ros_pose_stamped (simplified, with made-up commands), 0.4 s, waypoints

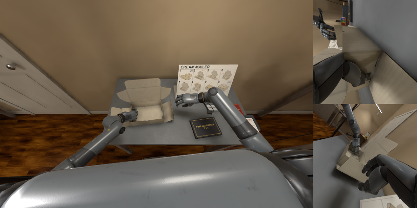R 477 -217 906, 22 29 -93, 21 92 34, 31, tips 16 23 123, 26 70 124, 6 70 125, -15 71 121. L 501 133 803, 73 3 -69, -1 100 3, 0, tips 17 -37 123, 24 -51 125, 6 -50 124, -13 -48 120. Base. Head -6 58. Camera 117 -9 1524, 53 -5 -85, -10 -99 0
right_pose: {position: {x: 0.4766, y: -0.2167, z: 0.9056}, orientation: {x: 0.121, y: 0.975, z: 0.161, w: 0.094}}
right_gripper: {position: 0.0306}
right_thumb: {thumb_x: 0.0164, thumb_y: 0.0233, thumb_z: 0.1235}
right_index: {index_x: 0.0257, index_y: 0.0704, index_z: 0.1243}
right_middle: {middle_x: 0.0056, middle_y: 0.0703, middle_z: 0.1247}
right_ring: {ring_x: -0.0147, ring_y: 0.0712, ring_z: 0.1214}
left_pose: {position: {x: 0.5010, y: 0.1331, z: 0.8027}, orientation: {x: 0.003, y: 0.918, z: 0.016, w: 0.396}}
left_gripper: {position: 0.0000}
left_thumb: {thumb_x: 0.0170, thumb_y: -0.0373, thumb_z: 0.1228}
left_index: {index_x: 0.0239, index_y: -0.0515, index_z: 0.1248}
left_middle: {middle_x: 0.0056, middle_y: -0.0501, middle_z: 0.1235}
left_ring: {ring_x: -0.0127, ring_y: -0.0482, ring_z: 0.1197}
base: {forward: 0.0000, left: 0.0000, turn_left: 0.000}
head: {pan: -0.103, tilt: 1.012}

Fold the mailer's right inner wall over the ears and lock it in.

right_pose: {position: {x: 0.4774, y: -0.2341, z: 0.8627}, orientation: {x: 0.190, y: 0.927, z: 0.312, w: 0.089}}
right_gripper: {position: 0.0305}
right_thumb: {thumb_x: 0.0165, thumb_y: 0.0230, thumb_z: 0.1234}
right_index: {index_x: 0.0261, index_y: 0.0706, index_z: 0.1243}
right_middle: {middle_x: 0.0056, middle_y: 0.0708, middle_z: 0.1247}
right_ring: {ring_x: -0.0143, ring_y: 0.0714, ring_z: 0.1213}
left_pose: {position: {x: 0.5000, y: 0.1354, z: 0.7954}, orientation: {x: 0.005, y: 0.916, z: 0.012, w: 0.402}}
left_gripper: {position: 0.0004}
left_thumb: {thumb_x: 0.0209, thumb_y: -0.0644, thumb_z: 0.1106}
left_index: {index_x: 0.0229, index_y: -0.0348, index_z: 0.1169}
left_middle: {middle_x: 0.0056, middle_y: -0.0440, middle_z: 0.1208}
left_ring: {ring_x: -0.0127, ring_y: -0.0464, ring_z: 0.1189}
head: {pan: -0.098, tilt: 1.011}
